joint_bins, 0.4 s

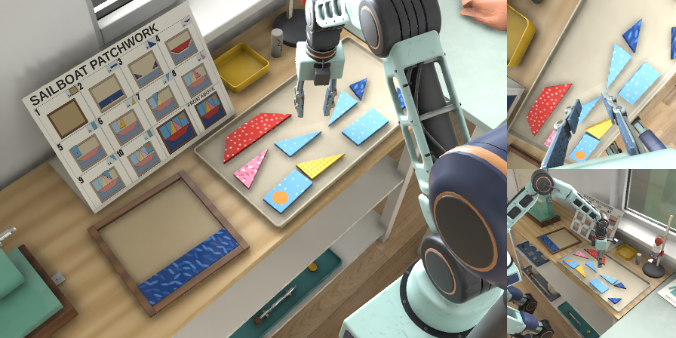R joints 12 45 -9 90 9 45 9, 552 -162 85, 0 1 -100, -54 -84 -1, 49. Torso joints 346. Base. Camera -101 482 1177, 45 -33 -83, -59 -80 -1

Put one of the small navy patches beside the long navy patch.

158 162 116 68 142 157 148 90 128 128 128 128
